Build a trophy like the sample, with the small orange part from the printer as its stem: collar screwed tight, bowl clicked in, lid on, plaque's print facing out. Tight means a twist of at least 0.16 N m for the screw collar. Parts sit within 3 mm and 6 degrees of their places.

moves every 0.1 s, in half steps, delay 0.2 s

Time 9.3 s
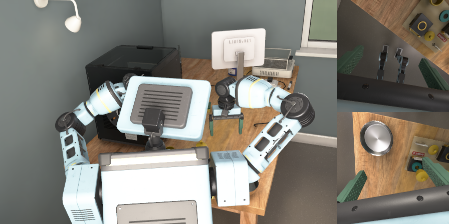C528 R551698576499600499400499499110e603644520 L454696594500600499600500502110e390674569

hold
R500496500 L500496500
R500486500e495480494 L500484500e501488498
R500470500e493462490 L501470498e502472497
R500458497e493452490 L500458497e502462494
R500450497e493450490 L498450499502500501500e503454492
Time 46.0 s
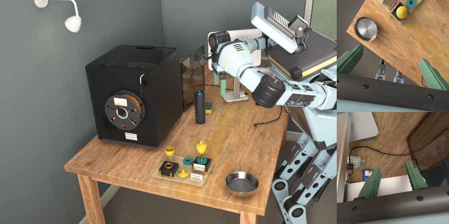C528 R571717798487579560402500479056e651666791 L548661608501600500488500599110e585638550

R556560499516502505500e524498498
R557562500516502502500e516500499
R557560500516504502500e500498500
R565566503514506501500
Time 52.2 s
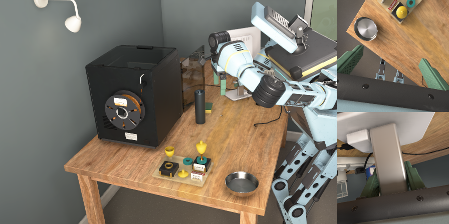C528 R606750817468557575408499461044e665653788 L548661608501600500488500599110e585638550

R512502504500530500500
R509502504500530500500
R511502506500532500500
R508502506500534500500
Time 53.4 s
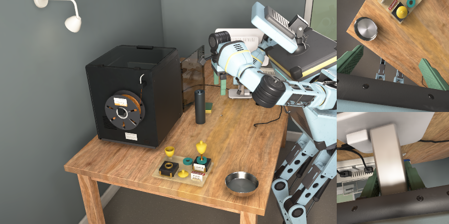C528 R611750819511558581401500513044e655659790 L548661608501600500488500599110e585638550

R504502501500504500520
hold
R502502501
hold
R498500496
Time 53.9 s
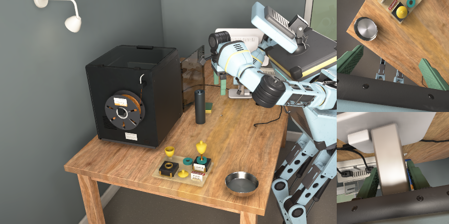C528 R612750819512558581401500515061e654659790 L548661608501600500488500599110e585638550

R498498489
R496494475
R494490461
R489486454501496498500
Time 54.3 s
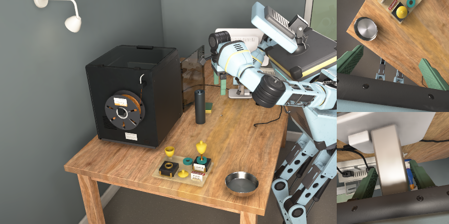C528 R611750818512558581401500515064e654660790 L548660608501600500488500599110e585638550

R480482453501490496500e494508501
R464468461502478487500
R444452475502460477500
R430440483501450471500
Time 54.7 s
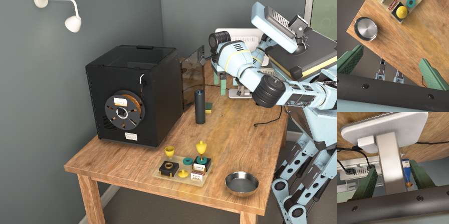C528 R609747810511557581401501513064e652661791 L548660608501600500488500599110e585638550

R428434483501448471500
R430430483503450472500
R434428481503452472500
R436428479503452472500e522490497
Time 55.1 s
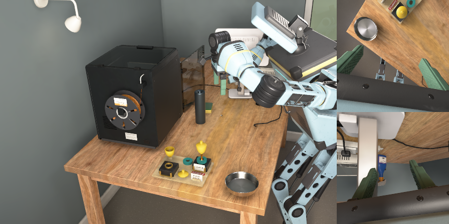C528 R595734804492557582405521477064e654658790 L548660608501600500488500599110e585638550

R437426478502452474500e521494496
R440426477502456477500e512492497
R440426477504456475500e506492499
R438426476502454474500e498496499
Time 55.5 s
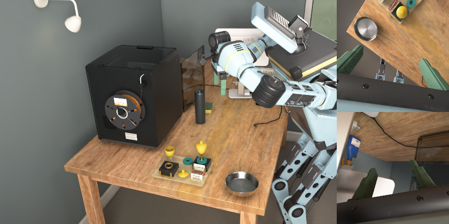C528 R580718800475559577426539446064e659655790 L548660608501600500488500599110e585638550

R441426476501456476500e494498501
R442428474501456476500e483502502
R439428475504454475500e472504504
R438432473502452474500e464506505
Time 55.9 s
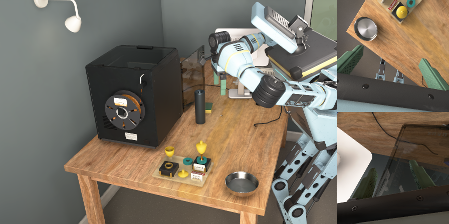C528 R567701795462564566456550425064e658654789 L548661608501600500488500599110e585638550

R436434472503450472500e449510505
R436436472503450472500
R434440471501448471500
R430448470502442467500
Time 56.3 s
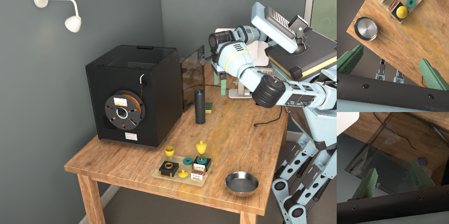C528 R553686789453572551497556417064e650656791 L548661608501600500488500599110e585638550

R424458471503436465500
R423474473502434464500
R427490478503436465500
R440502483503446472500
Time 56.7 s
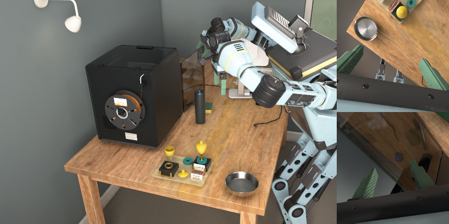C528 R538674783454583531545552427064e630659790 L548660608501600500488500599110e585638550

R458508489502464481500
R478506496501480488500
R493504500
R499500502502498501500
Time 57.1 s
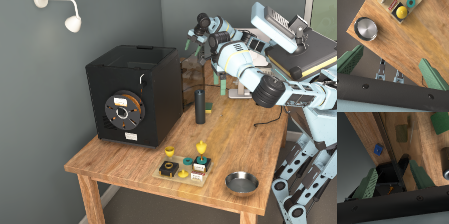C528 R524673779464592515580538453064e610661784 L548661608501600500488500599110e585638550

R500500500
hold
R500506500500500500480
R498514499
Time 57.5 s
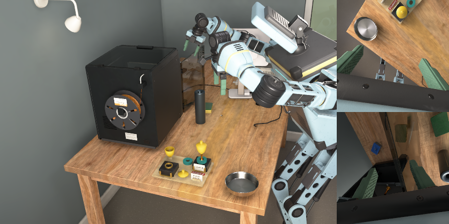C528 R523673779465593514582537457064e609661784 L548660608501600500488500599110e585638550

R498524496
R496538495
R495540494
R496530495
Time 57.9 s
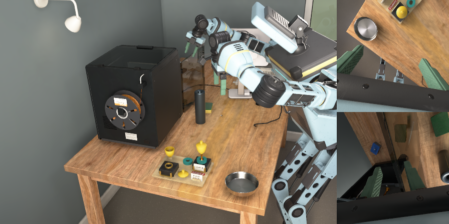C528 R523676778465593514582537457044e610662784 L548660608501600500488500599110e585638550

R500516497500502500500
hold
hold
R500500500
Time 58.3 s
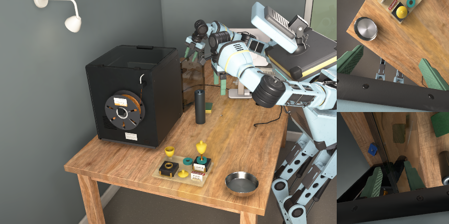C528 R522683777465593514582537456044e611663785 L548660608501600500488500599110e585638550

hold
R501500498500502500497
R505500496499506502496
R512500494496510502497
R520500490493516502500
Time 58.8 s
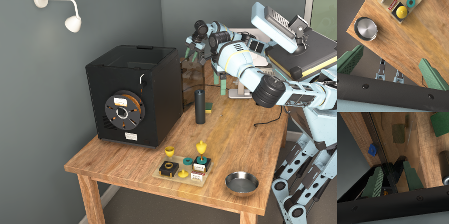C528 R522683777465593514581537455041e611663785 L548660608501600500488500599110e585638550

R524500485490522503497
R525500484490524503500
R522498484492524504497
R522498481492524504500
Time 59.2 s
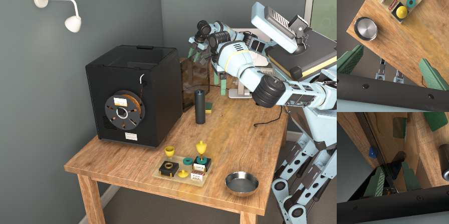C528 R527683774465593514573536442035e615663786 L548660608501600500488500599110e585638550

R522500481490524503497
R520500480490522503500
R518500479490522503497
R518500479490522503500
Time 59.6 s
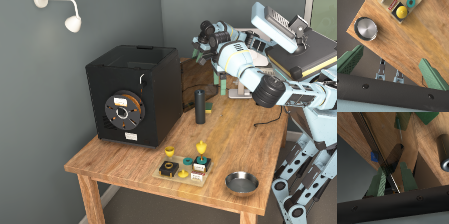C528 R532683770465593515560534428029e618662787 L548660608501600500488500599110e585638550

R514500481493520502497
R511500486494514501500
R504500491496508502497
hold
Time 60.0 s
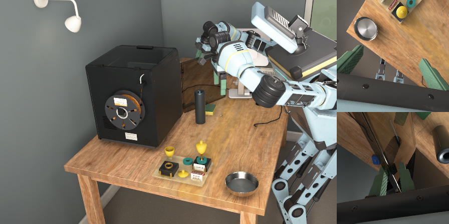C528 R535683766466593515547531417023e620662788 L548660608501600500488500599110e585638550

R504502495500500500497
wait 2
R505502494498502499496
R507502488497506500508
R510502483494512501500
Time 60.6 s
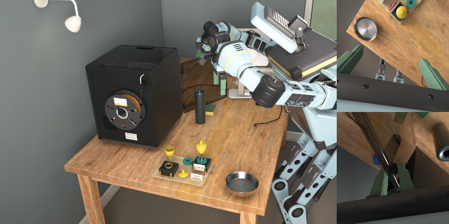C528 R535683766465592515544530416021e620661788 L548661609501600500488500599110e585638550

R515502476494514501500
R518502473496510499508
R520502470496508499508
R519502472495504496508
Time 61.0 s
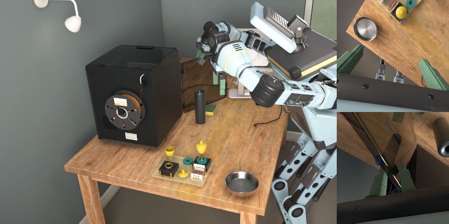C528 R535683765464592516537529412024e620661788 L547661609501600499488501599110e585638550

R519502472495500496508
R518502473497500498508
R518500476498500496508
R518500476498500496508
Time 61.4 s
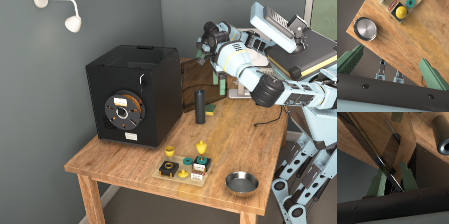C528 R535683765464592515534528410030e620661788 L547661609501600499488501599110e585638550

R517500478498500496508
R517500478500500497508
R516500479500500497508
R516500479497500498508
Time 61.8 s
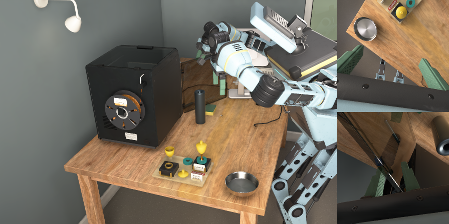C528 R536683764465592515534528410034e620661788 L547661609501600499488501599110e585638550

hold
R514500481500500497508
hold
R515498484500500497508
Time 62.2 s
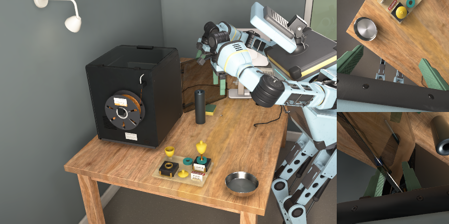C528 R536683764464592515535528410037e620661788 L547661609501600499488501599110e585638550

hold
R515498484498502499508
hold
R514498485500500497536
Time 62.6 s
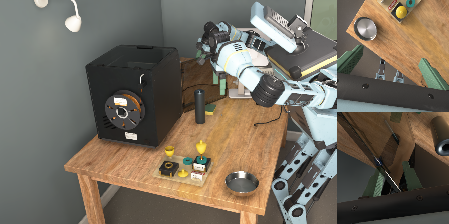C528 R536683764465592515535528411039e620661788 L547661609501600499488501599110e585638550

hold
hold
R499502502
hold
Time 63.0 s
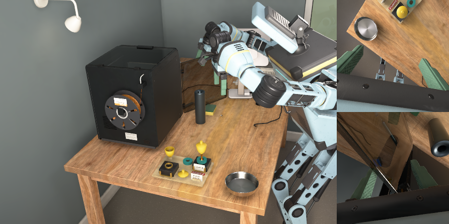C528 R538683761465593515535528410075e620661788 L548660608501600500488500599110e585638550

R499492502
R499478502
R496462505e485494496
R494450508e479488494
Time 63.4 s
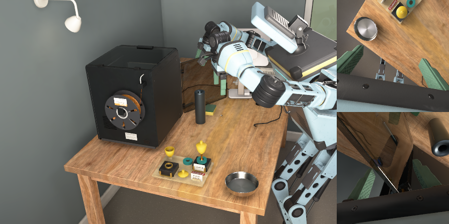C528 R538682762466593515535527410075e620661788 L548660608501600500488500599110e585638550

R493452510
R495464506498500499500
R498480503
R500492500
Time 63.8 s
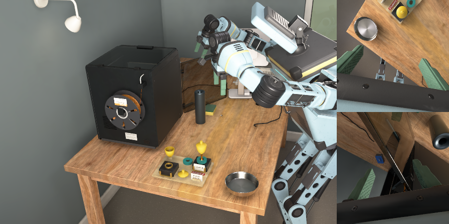C528 R536672764465593515535527410075e616660786 L548661608501600500488500599110e585638550

hold
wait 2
R497502500
R493502500499502504500
R484500501497506508500
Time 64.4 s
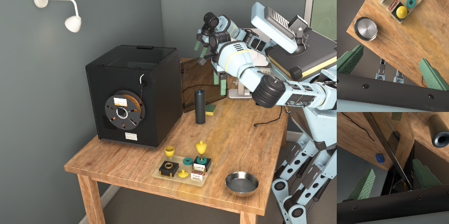C528 R536670764466593515535527410075e614659786 L548660608501600500488500599110e585638550

R473500502496508509500
R463500503493510512500
R453500503492514517500e492498497
R446498505493516520500e492496497
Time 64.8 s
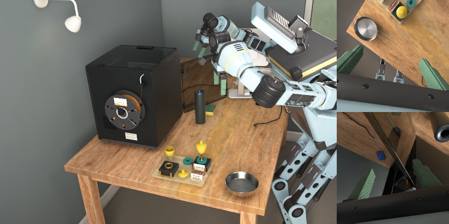C528 R533670764462591514530527408075e614660786 L548660608501600500488500599110e585638550

R438496506492518524500e492498497
R431494509490520527500e486498495
R423488513489520532500e489498494
R421486516488520533500e485494494
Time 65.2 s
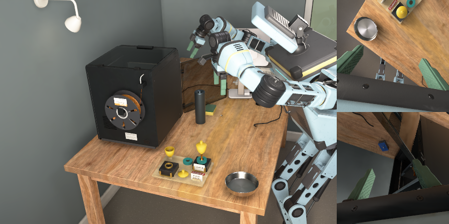C528 R521670765451586514515525404075e611659785 L548661608501600500488500599110e585638550

R420482517488520536500e488494493
R417478521489520539500e482494491
R416470522489518542500e486492492
R419468522491514543500e486492492
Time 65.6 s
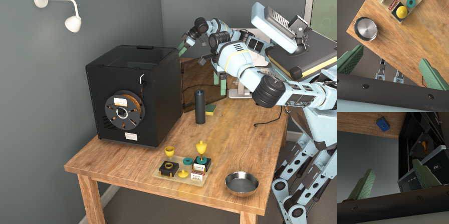C528 R506667768436575516497518402075e608658783 L548661608501600500488500599110e585638550

R422460521491512543500e483490490
R426456519491508543500e481488488
R432450517492504544500e487486490
R440446513494500545500e489482492
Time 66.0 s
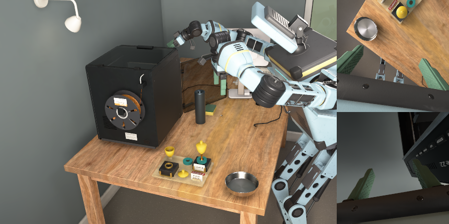C528 R486659774416551520480505402075e604656781 L548660608501600500488500599110e585638550

R448446509496496542500e487482490
R455444504496490539500e486484489
R462444497498486536500e486484489
R472448491501482533500e489482492
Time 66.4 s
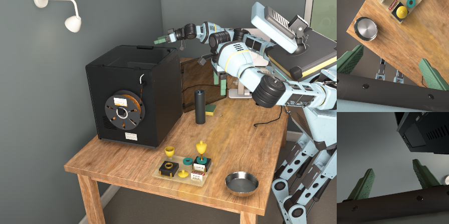C528 R472648777405523519479494402075e600652778 L548661608501600500488500599110e585638550

R480454487502478527500e490482490 Le498500499
R485458484503476522500e491482488
R492464481504476518500
R497466480505474514500
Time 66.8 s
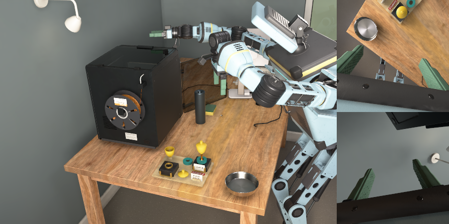C528 R465636776400499506494491401075e597648776 L548660608501600500488500599110e585638550

R502478481507474508500e493478490
R506482482506476505500e496484492
R509490482506478499500e498484493
R509492484506480499500
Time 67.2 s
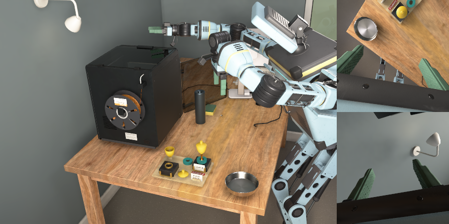C528 R464629772402489486514495401075e595644773 L548661608501600500488500599110e585638550

R510494487505482496500
R510498490506484495500
R512498491506486495500
R509502494504490495500
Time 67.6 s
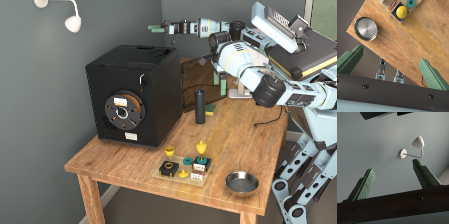C528 R466627768405491471529499404075e595641772 L548661608501600500488500599110e585638550

R508500496502492497500
R505502496502494497500
R503502500
hold
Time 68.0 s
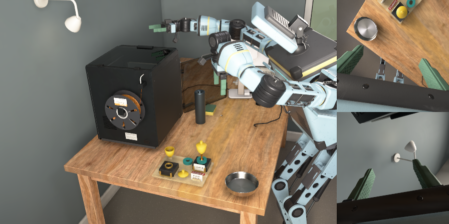C528 R469627767407495463537501407075e595639771 L548660608501600500488500599110e585638550

hold
hold
R497510500e498520503 L498510499e494514501
R496530499500500497500e494550511 L497526500501500498500e490532500
R496546502e495570514 L497538500e488542499
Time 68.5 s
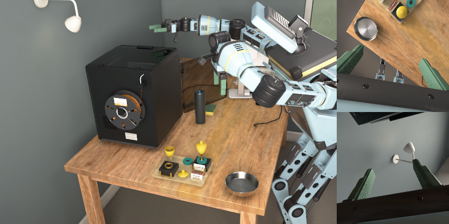C528 R469627767408496462538501408075e595638771 L548660608501600500488500599110e585638550

R501530506e498568513 L500530500e490532497
R505512504e499554512 L503516500499500502500e498520499
R509490502500500503500e497528508 L504496501
R504494501
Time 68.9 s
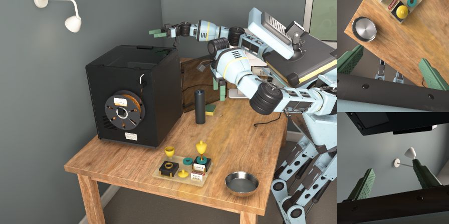C528 R468636767408497461539501408075e594652773 L547668608502600500488500599110e583646550

hold
hold
hold
B500499500
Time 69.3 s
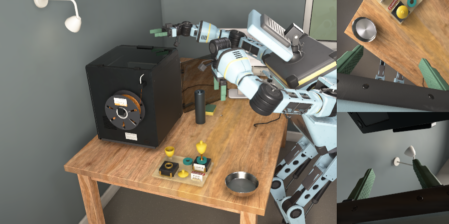C528 R469634767408496461539501408075e594655774 L548667608501600500488500599110e583646550

B500494500
R500500500 B499488501
B499482502
B499476503
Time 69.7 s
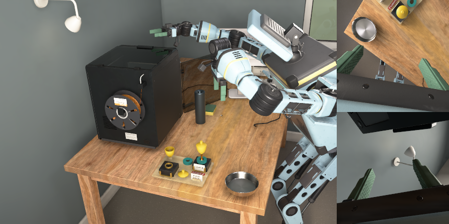C528 R469634767408496461539501408075e594655775 L548667609501600500488500599110e583646551

B498471503
B498468504
B498467504
B499467503
